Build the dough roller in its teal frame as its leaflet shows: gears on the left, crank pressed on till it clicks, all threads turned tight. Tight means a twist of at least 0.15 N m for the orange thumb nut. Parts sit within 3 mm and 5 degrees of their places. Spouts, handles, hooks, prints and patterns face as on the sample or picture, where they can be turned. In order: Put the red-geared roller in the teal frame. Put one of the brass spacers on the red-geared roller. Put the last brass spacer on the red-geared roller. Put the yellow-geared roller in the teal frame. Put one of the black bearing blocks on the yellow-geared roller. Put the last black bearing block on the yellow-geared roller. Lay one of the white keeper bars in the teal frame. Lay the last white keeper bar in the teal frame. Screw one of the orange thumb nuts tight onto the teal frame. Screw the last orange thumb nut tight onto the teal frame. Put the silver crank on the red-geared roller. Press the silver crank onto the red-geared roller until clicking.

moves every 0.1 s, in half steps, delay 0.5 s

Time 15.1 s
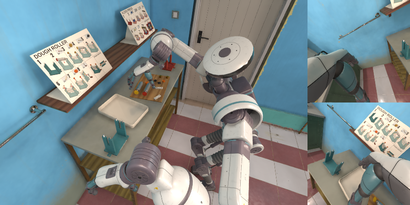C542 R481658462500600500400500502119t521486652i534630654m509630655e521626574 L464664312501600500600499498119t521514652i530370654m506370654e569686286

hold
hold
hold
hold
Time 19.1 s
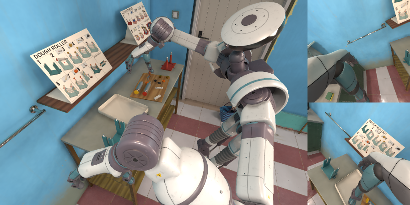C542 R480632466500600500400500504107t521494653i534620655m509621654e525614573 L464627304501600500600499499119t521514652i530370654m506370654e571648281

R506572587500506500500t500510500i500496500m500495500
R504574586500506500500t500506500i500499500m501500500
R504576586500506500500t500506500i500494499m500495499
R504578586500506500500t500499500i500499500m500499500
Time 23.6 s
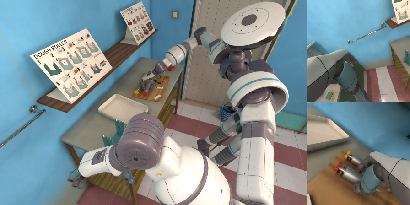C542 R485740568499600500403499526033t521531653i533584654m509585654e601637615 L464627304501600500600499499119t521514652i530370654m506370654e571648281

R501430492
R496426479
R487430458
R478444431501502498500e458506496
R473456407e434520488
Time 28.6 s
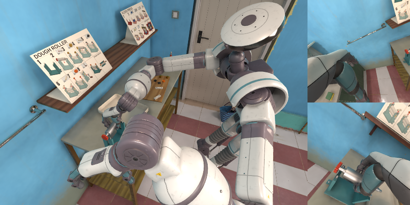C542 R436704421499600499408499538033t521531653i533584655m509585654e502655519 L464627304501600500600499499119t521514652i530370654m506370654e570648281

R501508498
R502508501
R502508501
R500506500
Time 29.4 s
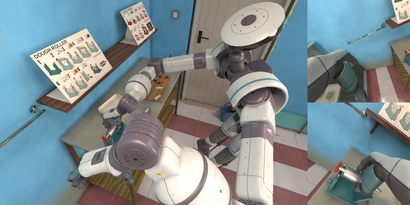C542 R436707420499600499408500539033t522531653i533584655m509584654e503657518 L464627304501600500600499499119t521514652i530370654m506370654e570648281

R500508500
R500508500
R500508500e502500501
R502508501e502500501
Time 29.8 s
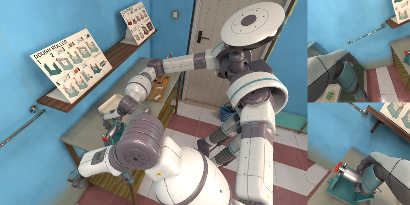C542 R436710420499600499408500539033t522531653i533584655m509584654e503659518 L464627304501600500600499499119t521514652i530370654m506370654e570648281

R502508501e502502501
R502510501e500506500
R500508500e500504500
R501508498e500504500
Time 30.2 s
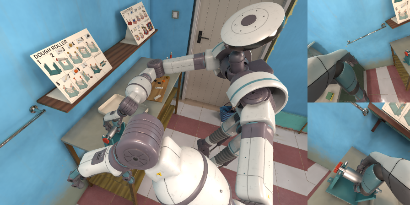C542 R436712420499600499408500539033t522531653i533584655m509585654e503660518 L464627304501600500600499499119t521514652i530370654m506370654e570648281

R501506498e502504501
R502508501e502504501
R502506501e502504501
R502508501e502504501
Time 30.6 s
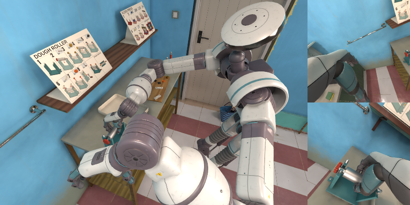C542 R436714420499600499408500539033t522531653i533584655m509585654e504661518 L464627304501600500600499499119t521514652i530370654m506370654e571648281

R500508500e503506499
R500508500e503504499
R501508498497502501500e502504501
R500508500
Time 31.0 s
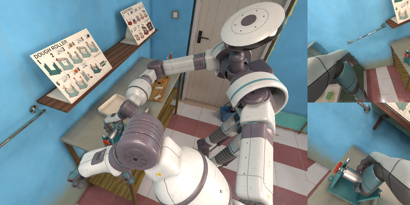C542 R436717420499600499408500539033t522531653i533584655m509585654e504662518 L464627304501600500600499499119t521514652i530370654m506370654e570648281

R502508501
R502506501
R500506500
R500508500
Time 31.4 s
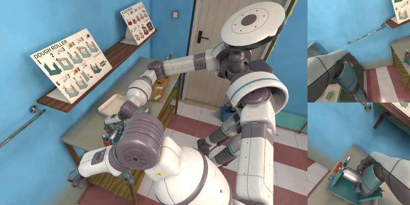C542 R436719420499600499408500539033t522531653i533584655m509585654e504663518 L464627304501600500600499499119t521514652i530370654m506370654e571648281

R500508500
R502510501
R502510501
R500508500
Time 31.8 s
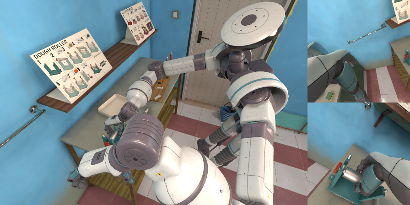C542 R436722420499600498408500539033t521531653i533584655m509585654e505664518 L464627304501600500600499499119t521514652i530370654m506370654e571648281

R501506498
R501508498
R502506501
hold
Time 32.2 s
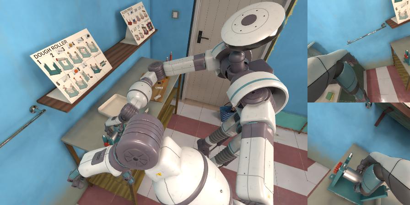C542 R436724420499600498408500539033t521531653i533584655m509585654e505665518 L464627304501600500600499499119t521514652i530370654m506370654e571648281

R500498500
hold
hold
hold
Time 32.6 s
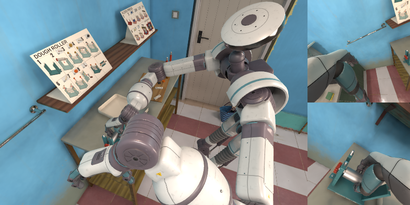C542 R436727420499600498408500539033t521531653i533584655m509585654e506667518 L464627304501600500600499499119t521514652i530370654m506370654e571648281

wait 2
R502500501t502517496i499491498m499492497
Rt500503500i500498500m500499500
Rt500499500i500501500m500501500
hold
Rt500500499i500501500m500501500
Rt500499500i500501500
Rt500496500i500504500m500504500
Rt500493500i500507500m500507500
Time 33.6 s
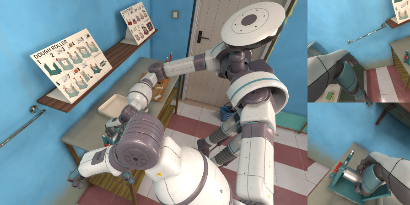C542 R436727420499600498408500539035t521530654i534585655m509585654e506667518 L464627304501600500600499499119t521514652i530370654m506370654e571648281

Rt500495500i500505500
Rt500498500m500502500
R498496499t500504500i500497500m500498500
R498478499t500506500i500495500m500495500
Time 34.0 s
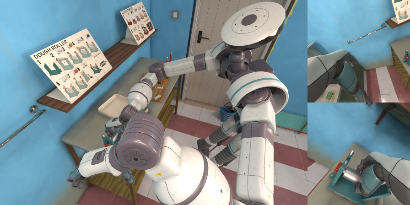C542 R436727420499600498408500539038t521528653i534587655m509587654e506667518 L464627304501600500600499499119t521514652i530370654m506370654e571648281

R500458500m500495500
R500446500t500504500m500499500
R502442501t501511498i499494499m500495499
R500440500t500501500i500499500m500499500e488466502
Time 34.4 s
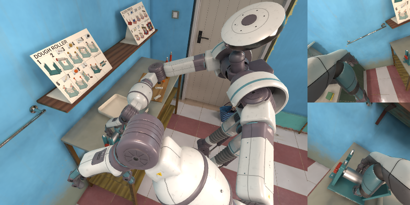C542 R436727420499600498408500540049t521523653i534592655m509593654e506667518 L464627304501600500600499499119t521514652i530370654m506370654e571648281

R500438500t500498500i500501500
R500438500
R501440503
R503442510
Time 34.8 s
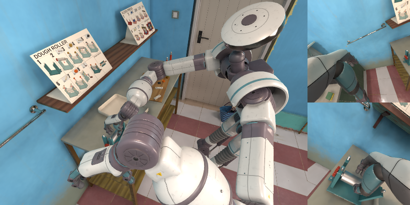C542 R436718420499600498408500540038t521529653i534587655m509589654e505664518 L464627304501600500600499499119t521514652i530370654m506370654e571648281

R508450523e498470521
R520466551503500499500e508478551
R533486580e520494579
R540500600e531506599
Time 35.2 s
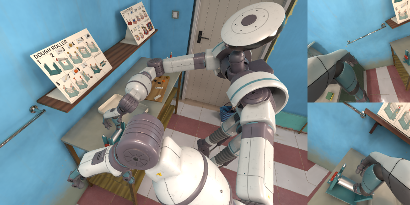C542 R436705420499600498408500540037t521530653i533587655m509587654e503658519 L464627304501600500600499499119t521514652i530370654m506370654e571648281

R541500607e540504604
R542504610e546502605
R543508608501502498500e551502604
R544512606e554502601
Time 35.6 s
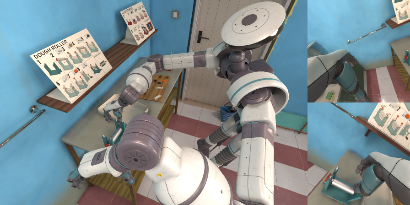C542 R439696427499600499408499539038t521529653i533587655m509587654e503653524 L464627304501600500600499499119t521514652i530370654m506370654e571648281

R544514606e561500600
R543516608e567498596
R541514607e572496594
R543514608501502498500e577494591
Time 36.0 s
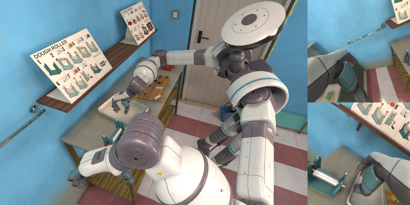C542 R448697450498600498408499540038t521529653i533587655m509587654e511654545 L464627304501600500600499499119t521514652i530370654m506370654e571648281

R544516606e583490587
R542514605e587486584
R542516605e593482580
R544518606501502498500e597482576
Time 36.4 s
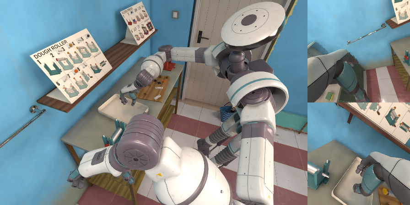C542 R457699472499600499408499540038t521529653i533587655m509587654e523654567 L464627304501600500600499499119t521514652i530370654m506370654e571648281

R541512607e601474571
R544516606e605474566
R544516606e607470560
R544514606500502500500e609464555
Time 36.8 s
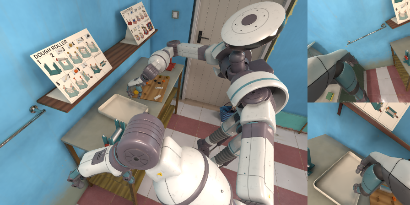C542 R466703495499600499409500541038t521529653i533587655m509587654e541652586 L464627304501600500600499499119t521514652i530370654m506370654e571648281

R543516608
R541514607
R544514606
R544514606501502498500
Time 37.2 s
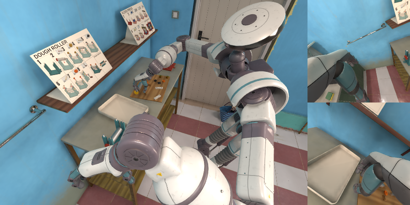C542 R475706517499600499409500541038t521529653i533587655m509587654e562647601 L464627304501600500600499499119t521514652i530370654m506370654e571648281

R544514606
R542516605
R542516605
R544516606500502500500
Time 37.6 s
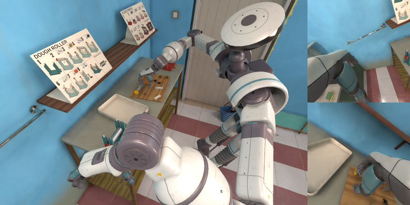C542 R484709540499600499409500542038t521529653i533587655m509587654e585640611 L464627304501600500600499499119t521514652i530370654m506370654e570648281

R543514608
R543514608e573458495
R541514607e569466493
R542514605500502500500
